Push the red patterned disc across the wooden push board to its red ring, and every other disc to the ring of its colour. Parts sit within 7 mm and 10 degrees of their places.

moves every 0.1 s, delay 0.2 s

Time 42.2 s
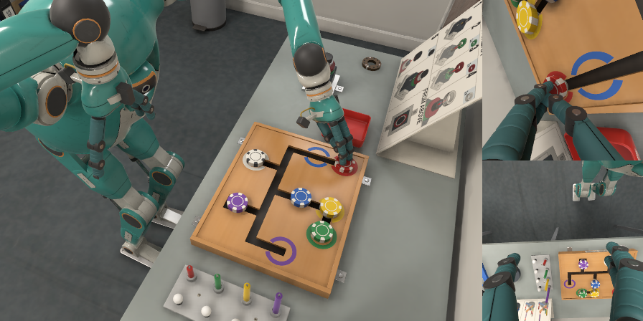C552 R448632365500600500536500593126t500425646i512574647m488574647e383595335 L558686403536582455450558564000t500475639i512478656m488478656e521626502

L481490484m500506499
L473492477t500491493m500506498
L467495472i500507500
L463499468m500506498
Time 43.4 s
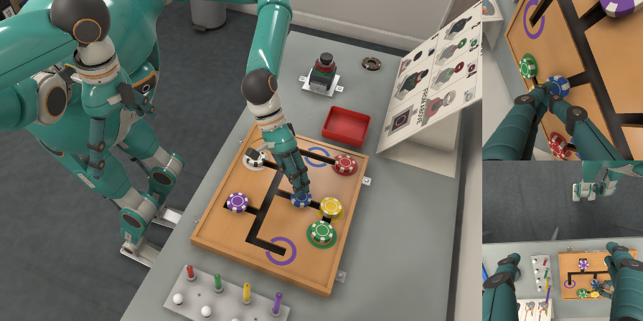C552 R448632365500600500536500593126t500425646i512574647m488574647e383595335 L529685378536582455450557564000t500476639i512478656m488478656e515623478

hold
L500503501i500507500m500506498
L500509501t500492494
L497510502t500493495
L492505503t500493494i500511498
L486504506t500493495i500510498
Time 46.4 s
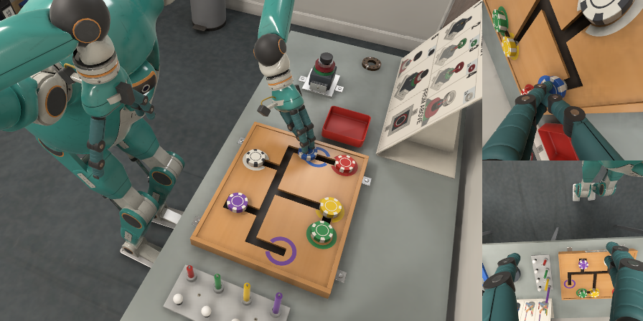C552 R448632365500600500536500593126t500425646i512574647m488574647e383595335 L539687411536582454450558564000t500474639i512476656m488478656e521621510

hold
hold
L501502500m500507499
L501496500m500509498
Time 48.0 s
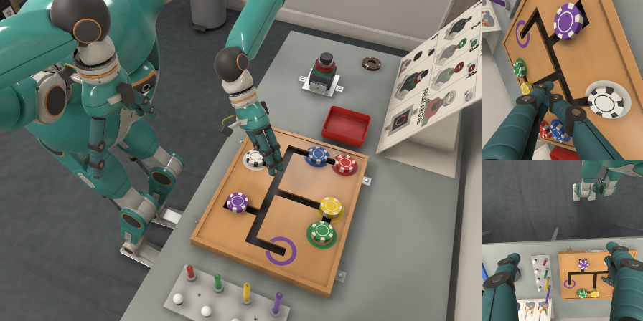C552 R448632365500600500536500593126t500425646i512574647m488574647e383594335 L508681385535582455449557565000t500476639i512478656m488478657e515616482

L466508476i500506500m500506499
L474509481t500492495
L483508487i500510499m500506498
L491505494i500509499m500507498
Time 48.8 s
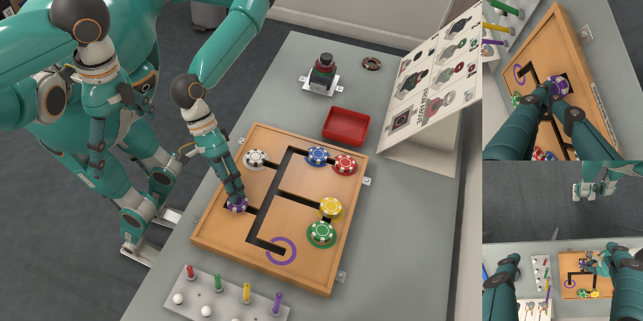C552 R448632365500600500536500593126t500425646i512574647m488574647e383594335 L494685375535582455449557565000t500476640i512475658m488478656e507619465

L500506500t500491493i500506499m500506500
L501510500t500493494i500503499m500509499
L506507497t500491493i500504499m500507499
L513504494
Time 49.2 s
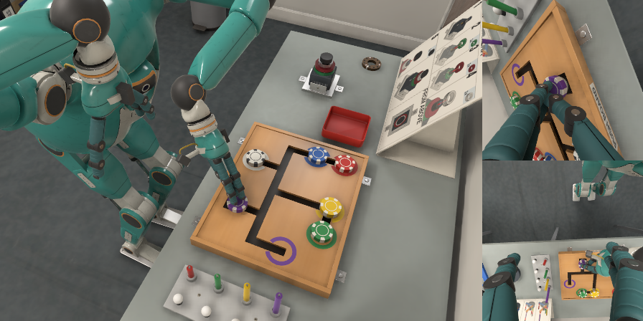C552 R448632365500600500536500593126t500425646i512574647m488574647e383594335 L494687374535582454450558564000t500475639i512475657m488477657e507620465

L524504490t500491494i500505498m500509498
L531504488m500511497
L528504489t500490492i500506498m500514496
L519503492t500494496i500506499m500517495
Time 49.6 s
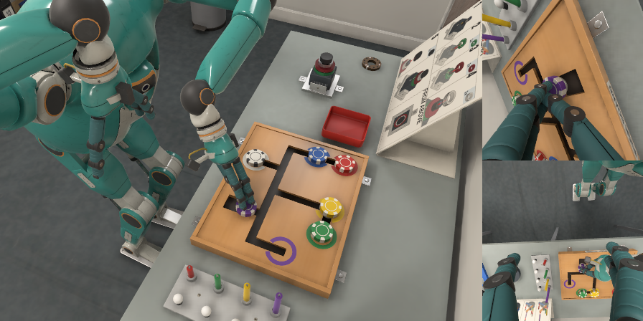C552 R448632365500600500536500593126t500425646i512574647m488574647e383594335 L502687371536581454450558564000t500474639i512476656m488477657e508622465

L509503492t500494495m500515497
L500503489t500495496i500506500m500511498
L493504482t500495495m500507500
L489504476t500494494i500506500m500507500
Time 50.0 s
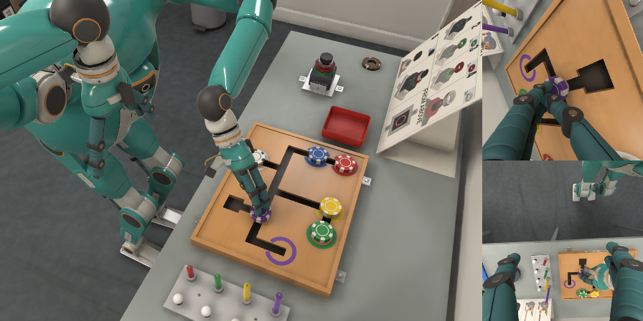C552 R448632365500600500536500593126t500425646i512574647m488574647e383594335 L507687367536582454450558564000t500474639i512476656m488479655e507623463

L487503474t500494494i500506500m500507500
L487503475t500493494i500508499m500509499
L490504480t500492493i500507499m500511498
L494504486t500493495i500505499m500515496
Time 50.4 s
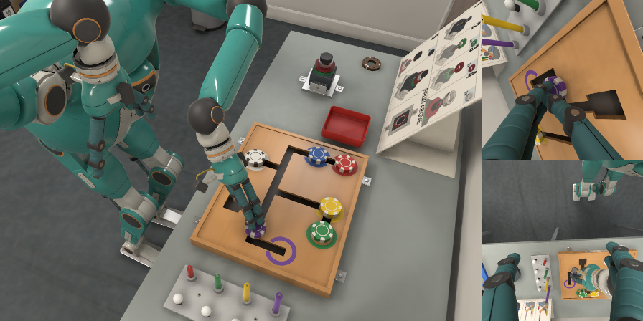C552 R448632365500600500536500593126t500425646i512574647m488574647e383594335 L502687355536581455450558564000t500475639i512476657m488477657e500625454

L501504491i500506499m500514497
L508504493m500514497
L517504492i500505499m500515497
L524504491t500492493i500505500m500512498
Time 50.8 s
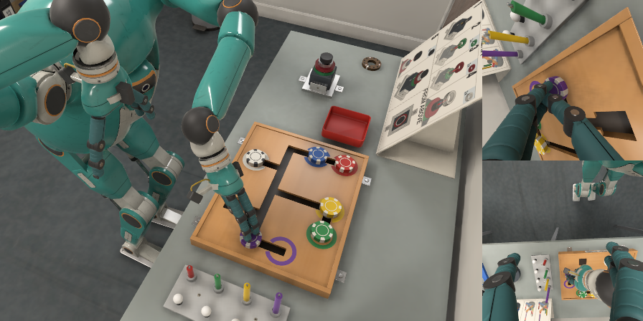C552 R448632365500600500536500593126t500425646i512574647m488574647e383594335 L503687352536581454450558564000t500475639i512476656m488479656e497626451

L526504491t500494494m500507500
L526504491t500493492
L521504493t500491492m500510499
L514504495t500493494i500505499m500512498
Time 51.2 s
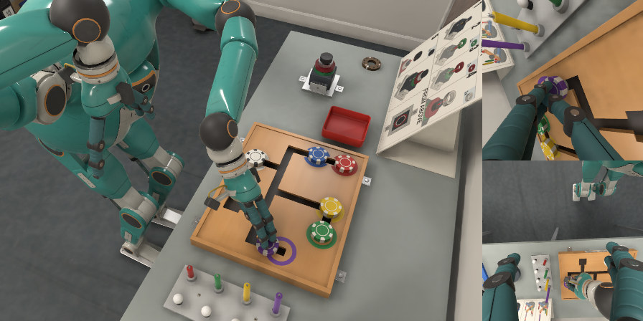C552 R448632365500600500536500593126t500425646i512574647m488574647e383594335 L514687348536581454450558564000t500475639i512476657m488478657e495629449

L508504497i500505499m500515497
Lm500514497
Li500506499m500518495
Lt500492495i500504500m500516496
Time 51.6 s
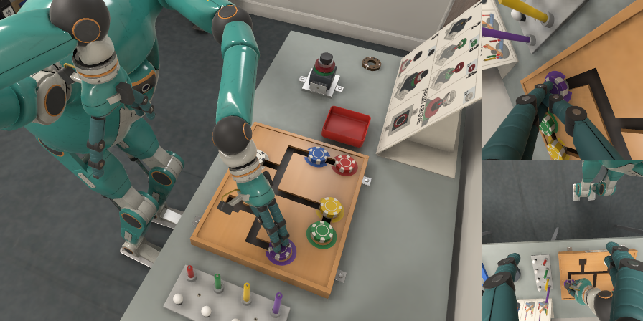C552 R448632365500600500536500593126t500425646i512574647m488574647e383594335 L517687346536581454450558564000t500476639i512477656m488480656e494631448

L500503501m500517495
L500497501t500492494i500504500m500518496
L500489501t500493494i500505500m500509498
L499481500t500491492m500505500
L498476502i500505500m500504500
L497470507t500489489i500504500m500505500
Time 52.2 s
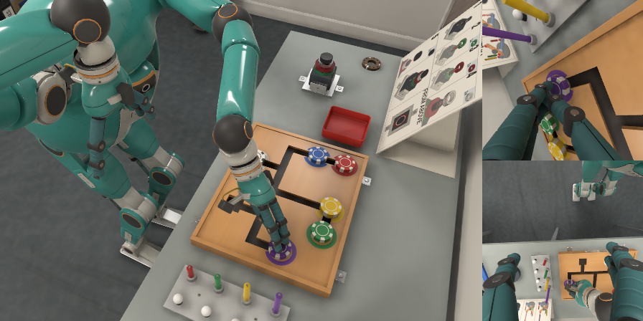C552 R448632365500600500536500593126t500425646i512574647m488574647e383594335 L517684347536582455450558564000t500475640i512476657m488481655e494628448

L496463511t500493493
L493459519t500491492
L489460527i500505499m500509498
L487465535m500506498
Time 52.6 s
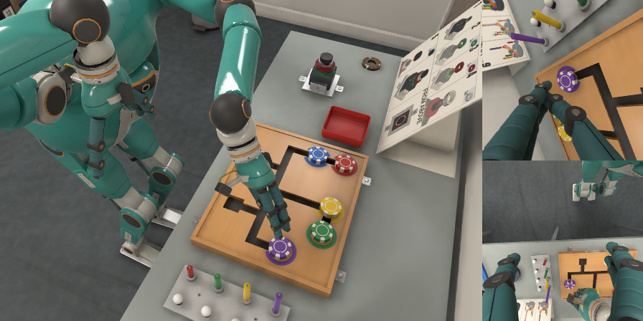C552 R448632365500600500536500593126t500425646i512574647m488574647e383594335 L515670350536582455450558564000t500476639i512475657m488479656e497618453

L485473539t500492494
L484482540i500504499
L485489539i500505498
L488497532
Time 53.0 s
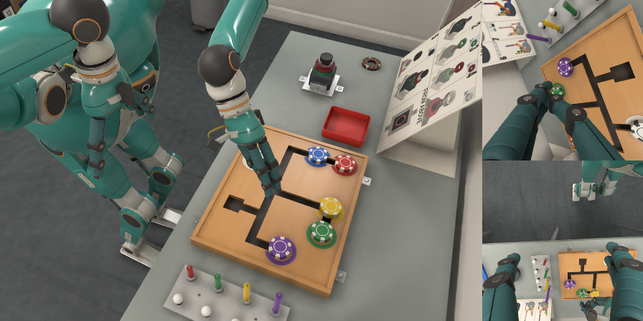C552 R448632365500600500536500593126t500425646i512574647m488574647e383594335 L509656365536581454450558564000t500475639i512476657m488479655e505607467

L491501523t500493494i500505498
L495502512i500505499
hold
Lt500493495i500505500
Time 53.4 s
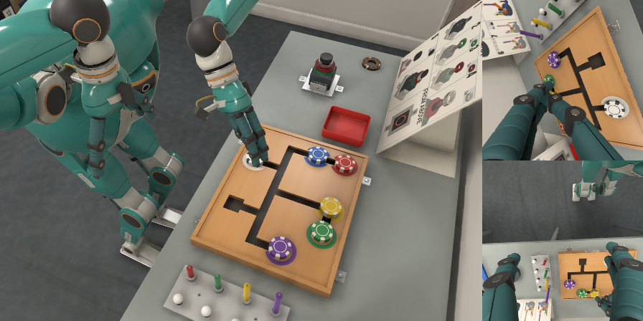C552 R448632365500600500536500593126t500425646i512574647m488574647e383594335 L504654378536582454450558564000t500474639i512477655m488479655e508605475

Lm500506498
L500500500
Li500506500m500506499
Li500506500
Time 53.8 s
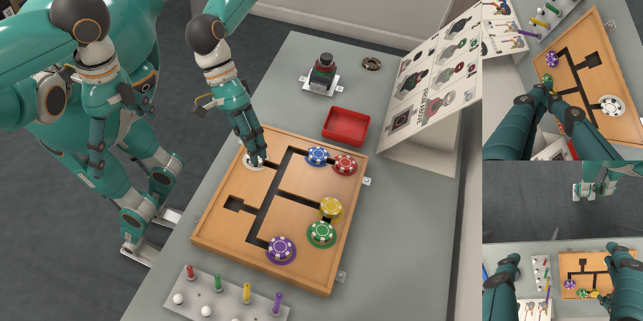C552 R448632365500600500536500593126t500425646i512574647m488574647e383594335 L504655378535582455449557564000t500474639i512476656m488479655e508605475

Lt500492492i500506500m500506500
Lt500493493m500506500
Lt500492491i500506499m500506500
Lt500489490
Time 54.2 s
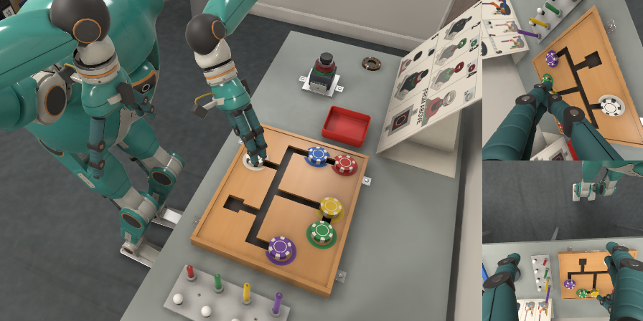C552 R448632365500600500536500593126t500425646i512574647m488574647e383594335 L504655378535582455449557564000t500474639i512475657m488479655e508605475

Lt500491492i500505499m500506499
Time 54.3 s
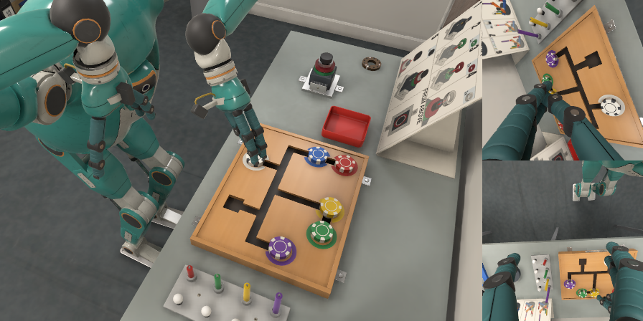C552 R448632365500600500536500593126t500425646i512574647m488574647e383594335 L504655378535582455449557564000t500475639i512476657m488479656e508605475

Li500506498
Lt500491493i500505499
Lt500493494i500505499m500506498
Lt500493495
hold
hold
Lt500493494i500505500
Lm500505500
Lt500493493
hold
hold
Li500505499
Lt500492494i500506499
Li500505499
Lm500506499
hold
Lt500493494m500506498
Lt500493495
hold
hold
Lt500493494
Li500505500m500505500
hold
Lt500494493i500506499m500506500
Li500506499
Lt500493494
Li500505499
Lm500505499
hold
Lm500505498
hold
Lt500493495i500505500
Lm500505499
Lt500493494
Li500505499m500505500
hold
Lt500493493i500507498m500506500
Li500505499
Lt500493494i500505499
Lm500506499
hold
hold
Li500505500m500505498
Lt500492495
Li500505500
Li500505500m500505499
Lt500494494
Lt500490490i500506499m500506500
hold
Lt500493492i500507498m500506500
Lt500493494i500507498
Lt500493494i500505499
Li500505499
Lt500489490m500506499
Lt500491493i500505500m500506498
hold
hold
Lt500492494i500505500
Lt500492493
Li500506499
Lm500506500
Lt500492492i500507498
Li500505499m500506500
Lt500492493i500505499m500506499
Li500505499
hold
Lm500506498
Lt500491494
hold
Lt500492494i500505500
hold
Lt500493493i500506500m500506499
Lt500494495
Lt500492493
Lt500494494i500506499m500506500
Lt500492492
Lt500494493m500506500
hold
Lt500493494i500505499
hold
Li500505498
Lt500491493i500505499m500505499
Lm500505498
Lt500491494
Li500505500m500506498
Lt500492494
Li500506500m500506499
Lt500493493
Lm500506500
Li500506499
hold
hold
Lm500506499
Li500505499
Lt500492494m500506498
Li500505498
Li500505499
Li500506499
Li500506500
Lt500493495
Lt500493494i500506500
hold
Lt500494494m500506500
Lt500494493i500506499
Lt500494494
hold
Li500505499
Li500505499
Lt500493495
Li500505500m500506498
hold
hold
Lm500505499
Lm500505500
Lt500494494
hold
hold
Li500505499
Li500505498
hold
Lt500493495i500505499m500505499
hold
Li500505500m500505498
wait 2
Li500506500
Lm500505500
Li500506500
Lt500494494i500506499
Lm500506500
Lt500493493i500505499m500506500
Li500505499
Lt500493494
Li500505498
Li500505499m500505499
Lm500505498
hold
Lt500493495i500505500m500505498
Lt500493495
Li500505500m500505499
Lt500493494m500505500
done
